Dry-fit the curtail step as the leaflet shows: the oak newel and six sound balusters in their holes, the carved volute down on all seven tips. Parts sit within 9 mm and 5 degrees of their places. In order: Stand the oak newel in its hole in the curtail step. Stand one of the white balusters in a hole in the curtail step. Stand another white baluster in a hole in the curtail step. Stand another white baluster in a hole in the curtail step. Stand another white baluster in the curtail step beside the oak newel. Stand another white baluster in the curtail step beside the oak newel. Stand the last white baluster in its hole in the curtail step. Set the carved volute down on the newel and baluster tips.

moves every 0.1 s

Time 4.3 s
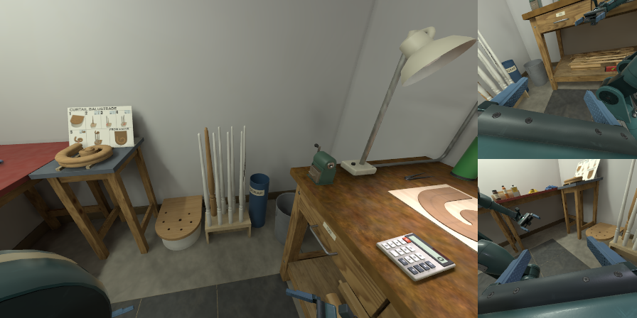C528 R532651304408516536535496593110e575619214 L423672301588519543533542415110e409608239 E523528

hold
E490508
E466526
E437549
E418563
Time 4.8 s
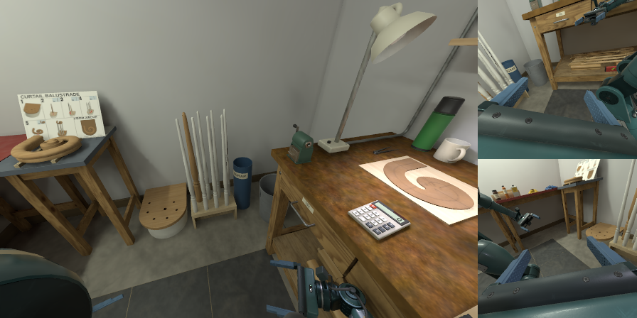C535 R520648310403516521520496598110e576616227 L412670289580519557546542422110e409605226 E514535

E421561
E445542
hold
hold
hold
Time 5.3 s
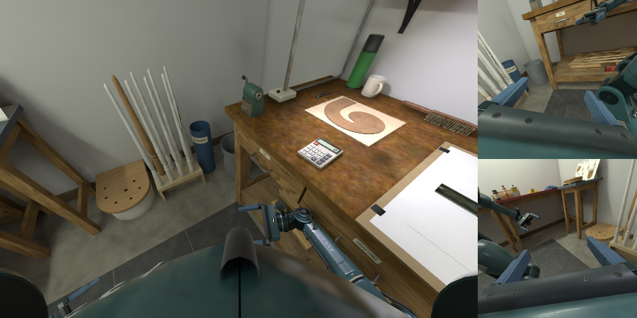C546 R501645314401516497497496600110e575613247 L401666268565519574563542435110e413602206 E500546

hold
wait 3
R500504500e500504500 L500504500e500504500
R500511500e500511500 L500511500e500511500
R500518500e500518500 L500518500e500518501
R500524500e499521501 L500524500e499522504
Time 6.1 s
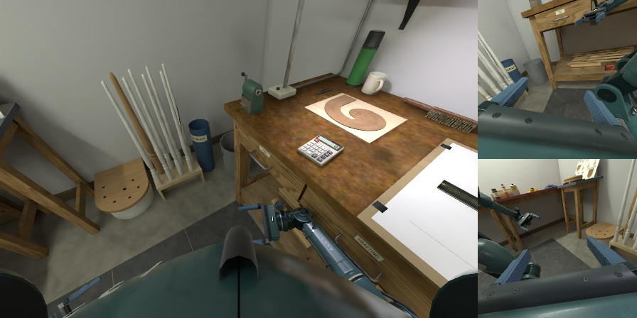C546 R501645314401516497496496600110e575613247 L401667268565519574563542435110e413602207 E500546

R500526500e498521501 L500526500e498523505
R500524500e499521501 L500524500e499522503
R500520500e500521500 L500520500e500520499
R500519500e501521500 L500519500e500520498
R500520500e501521500 L500520500e500520499
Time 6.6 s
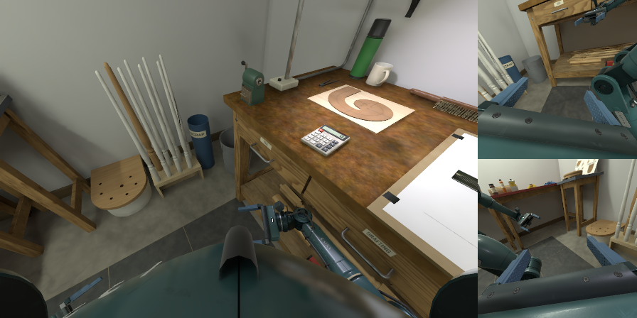C546 R500647314401516497496496600110e574613247 L401668268565519574563542435110e412602208 E500546

R500520500e500521500 L500521500e500521500
R500517500e501521499 L500517500e501520496
R500510500e502516498 L500510500e502514494
hold
hold
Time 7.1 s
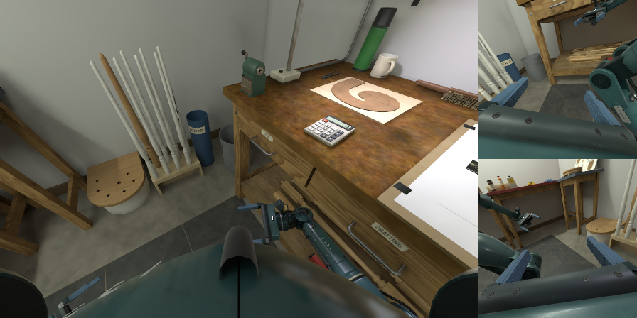C546 R500645314401516497496496600110e575613247 L401666268565519574563542435110e413602206 E500546

hold
hold
L500500500
hold
L503502501501501502500
L509505504501504504500
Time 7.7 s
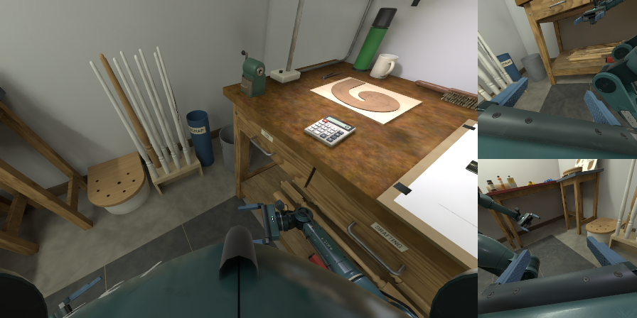C546 R501645314401516497496496600110e575613247 L402667268565519573561544434110e413602206 E500546

L515508507502507507500
L521510510504510509500
L527512512506512512500
L532515514508515516500
L537516516511519519500
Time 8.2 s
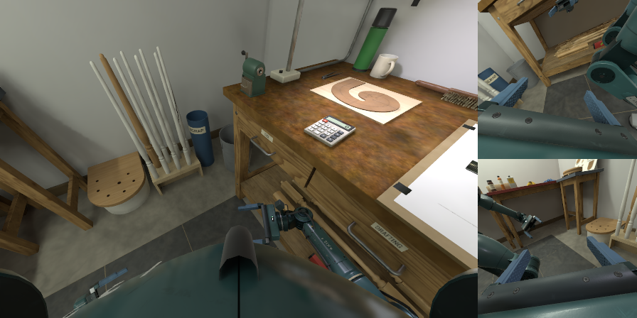C546 R500645314401516497496496600110e575613247 L416673275575528560533562429110e416604209 E500546

L541516520514522521500
L544516522517524522500e513510512
L547514525522526525500e516510513
L548512528526529527500e516509513
L548508532530531529500e515509515
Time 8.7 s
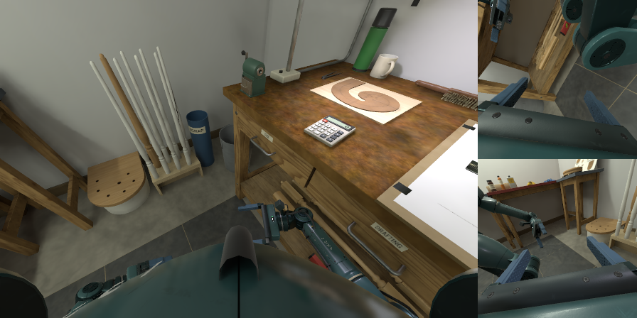C546 R501645314401516497496496600110e575613247 L441681288582545536469587461110e422609215 E500546

L548504538535533530500e516509516
L548497544540535531500e517508518
L545490548543536532500e517508518
L543482552546536534500e517507518
L539476555548536536500e515505518
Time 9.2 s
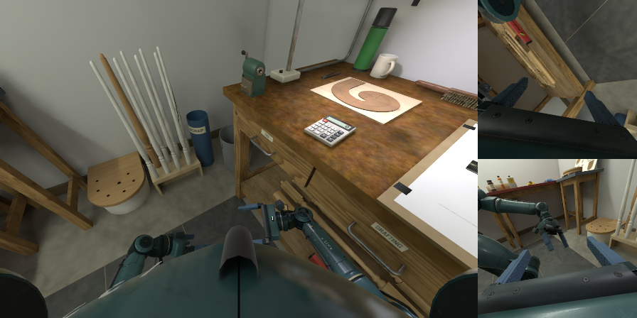C546 R500645314401516497496496600110e575613247 L466675314568567531431543558110e431613225 E500546

L532472554548534537500e512504518
L524470549545531537500e508503516
L516471544542529538500e503502514
L508476537538526539500e498501511
L501482529534524539500
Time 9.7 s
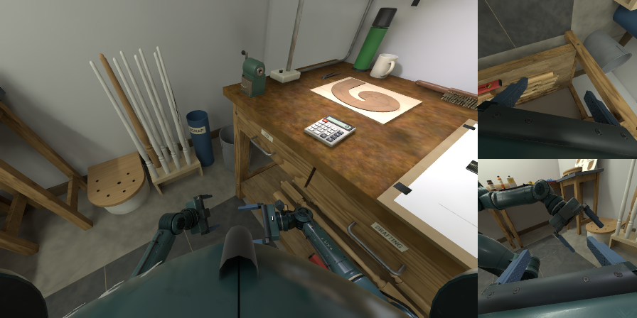C546 R500645314401516497496496600110e575613247 L476661337541571557480445581110e435615233 E500546

L497487522531522539500
L493493516527521538500e485498504
L492498510525521537500e481497503
L493501505523521535500e479496502
L496503500521522533500e479495501
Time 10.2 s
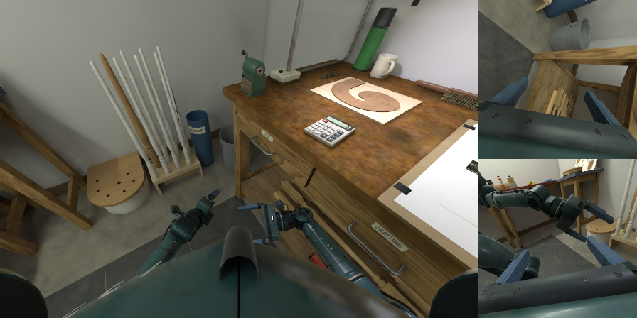C546 R501645314401516497496496600110e575613247 L473658343524558577554426539110e426613235 E500546

L499504496519523531500e480494501
L503505492518523529500e480494500
L506507488516523527500e481494500
L507508485515524525500e483494500
L508509483513523522500e484494500
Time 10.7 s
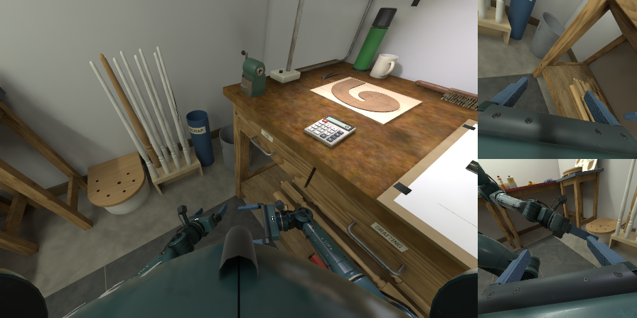C546 R501645314401516497496496600110e575613247 L476662337533546582591460486110e416611236 E500546

L509511481511522520500
L508511481509520517500
L506511481507518515500
L505511482506516513500
L504510484505514511500e490495503
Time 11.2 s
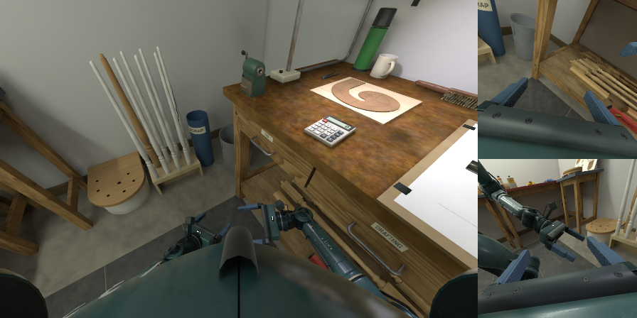C546 R501645314401516497496496600110e575613247 L479668327547546575587492451110e410608235 E500546

L503508486504511508500e491496503
L501506491503508506500e494497502
L502504494501505503500e498499501
L501501498
hold
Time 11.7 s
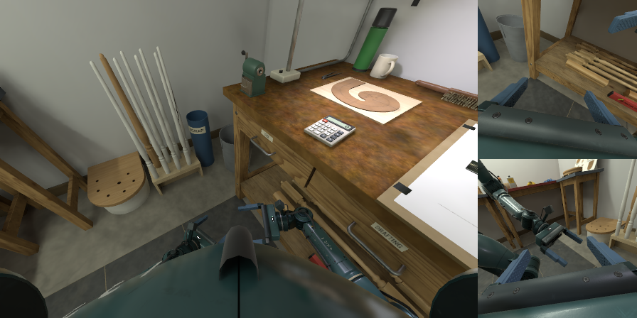C546 R501645314401516497496496600110e575613247 L480670323552547572581500442110e407607236 E500546

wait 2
B501502501
B504504502
B506507504
B508509506
B510512507
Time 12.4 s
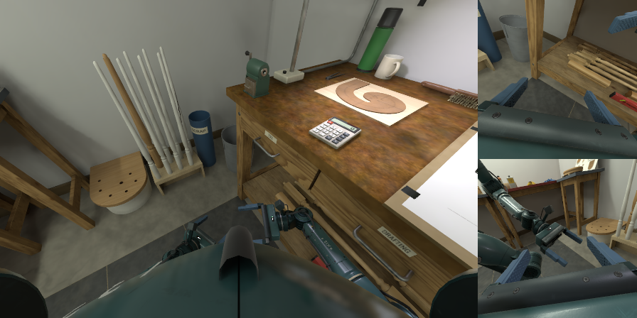C546 R500645314401516497496496600110e575613247 L480670323551547572581500442110e407607236 E500546

B512514508
B514517509
B516519511
B518521512
B520523514
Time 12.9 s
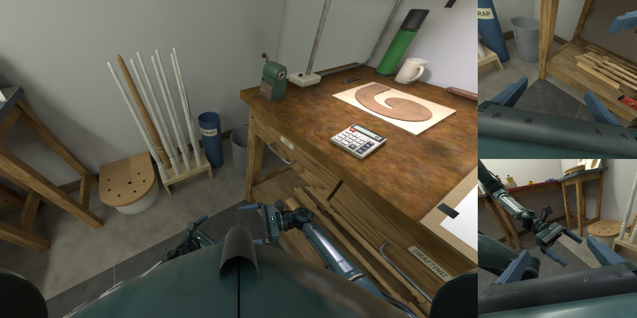C546 R500645314401516497496496600110e575613247 L480670323551547572581500442110e407607236 E500546

B522525515
B523527516
B525530517
B526532518
B528533519
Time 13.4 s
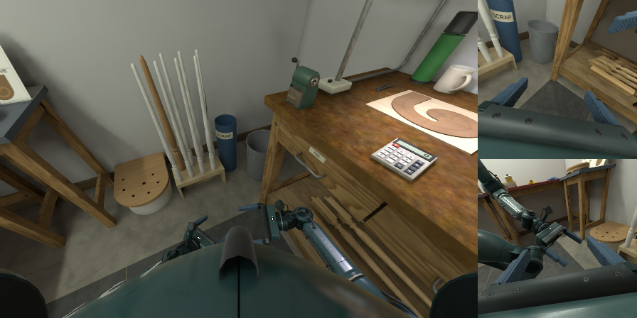C546 R500645314401516497496496600110e575613247 L480670323551547572581499442110e407607236 E500546

B529534520
B530535521
B531537521
B531538522
B532539523
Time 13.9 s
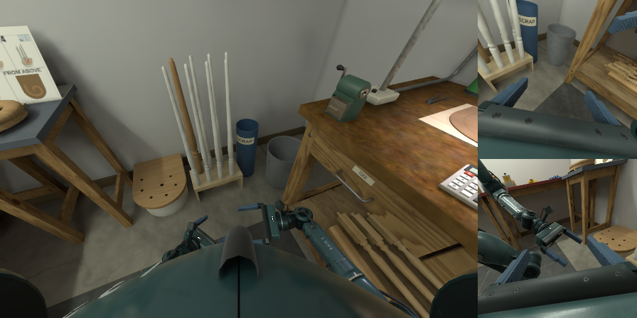C546 R500645314401516497496496600110e575613247 L480670323551547572581499442110e407607236 E500546

B533540523
B534541523
B534541523
B534541524
B534541524
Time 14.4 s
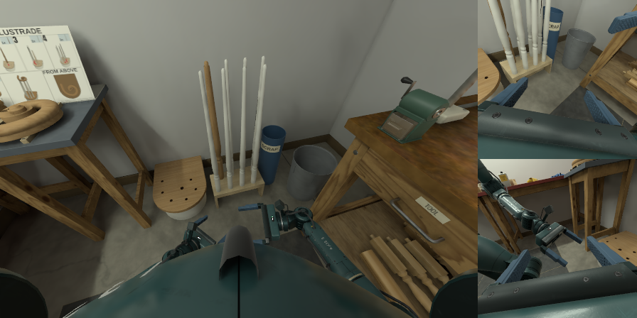C546 R501645314401516497496496600110e575613247 L480670323552547572581499442110e407607236 E500546

B535541524
B534541523
B534540523
B533540523
B533539523
